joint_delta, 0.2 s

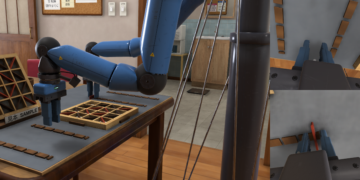R joints -3 34 52 0 -85 -88, 625 -191 748, 0 0 -100, 100 0 0, 27. L joints 17 0 109 0 -110 -16, 417 318 802, 0 0 -100, 1 -100 0, 26. Torso joints 652. Base. Camera -249 1004 1120, 46 -86 -23, -88 -47 1

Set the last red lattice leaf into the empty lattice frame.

R500500501500500500473 B500500500
